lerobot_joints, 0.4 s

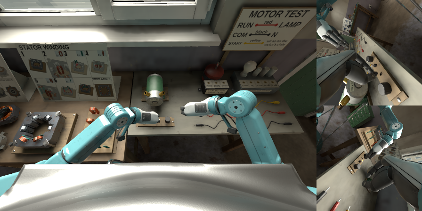R joints 3 22 -14 126 47 -79 -69, 373 -135 911, 42 1 -91, -1 100 0, 5, tips 15 33 124, 16 61 125, 6 44 75. L joints 12 22 -43 111 32 -57 -53, 373 35 836, 43 0 -90, -1 100 0, 0, tips 15 -38 123, 16 -56 124, 6 -44 63. Torso joints 377. Base. Head 0 60. Camera 112 0 1417, 50 0 -87, 0 -100 0
{"right_j1.pos": 2.6, "right_j2.pos": 21.9, "right_j3.pos": -14.0, "right_j4.pos": 125.9, "right_j5.pos": 47.0, "right_j6.pos": -79.2, "right_j7.pos": -69.3, "right_grip.pos": 5, "right_thumb_x.pos": 14.9, "right_thumb_y.pos": 32.6, "right_thumb_z.pos": 124.1, "right_index_x.pos": 15.5, "right_index_y.pos": 61.0, "right_index_z.pos": 125.4, "right_middle_x.pos": 6.3, "right_middle_y.pos": 43.6, "right_middle_z.pos": 74.5, "left_j1.pos": 11.6, "left_j2.pos": 22.1, "left_j3.pos": -42.6, "left_j4.pos": 110.9, "left_j5.pos": 32.0, "left_j6.pos": -57.5, "left_j7.pos": -52.9, "left_grip.pos": 0, "left_thumb_x.pos": 15.4, "left_thumb_y.pos": -37.7, "left_thumb_z.pos": 123.3, "left_index_x.pos": 16.3, "left_index_y.pos": -56.4, "left_index_z.pos": 124.1, "left_middle_x.pos": 6.5, "left_middle_y.pos": -44.1, "left_middle_z.pos": 63.4, "t1.pos": 377.3, "forward.pos": 0.0, "left.pos": 0.0, "turn_left.pos": 0.0, "pan.pos": -0.1, "tilt.pos": 60.0}

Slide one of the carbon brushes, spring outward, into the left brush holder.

{"right_j1.pos": 2.6, "right_j2.pos": 21.9, "right_j3.pos": -14.0, "right_j4.pos": 125.8, "right_j5.pos": 47.0, "right_j6.pos": -79.2, "right_j7.pos": -69.3, "right_grip.pos": 5, "right_thumb_x.pos": 15.0, "right_thumb_y.pos": 32.4, "right_thumb_z.pos": 124.2, "right_index_x.pos": 15.0, "right_index_y.pos": 61.7, "right_index_z.pos": 125.4, "right_middle_x.pos": 6.3, "right_middle_y.pos": 43.5, "right_middle_z.pos": 74.5, "left_j1.pos": 12.4, "left_j2.pos": 27.5, "left_j3.pos": -37.8, "left_j4.pos": 115.8, "left_j5.pos": 45.9, "left_j6.pos": -54.2, "left_j7.pos": -54.4, "left_grip.pos": 0, "left_thumb_x.pos": 16.2, "left_thumb_y.pos": -43.8, "left_thumb_z.pos": 121.4, "left_index_x.pos": 17.1, "left_index_y.pos": -50.9, "left_index_z.pos": 122.2, "left_middle_x.pos": 6.4, "left_middle_y.pos": -44.1, "left_middle_z.pos": 63.2, "t1.pos": 377.4, "forward.pos": 0.0, "left.pos": 0.0, "turn_left.pos": 0.0, "pan.pos": 0.0, "tilt.pos": 59.9}
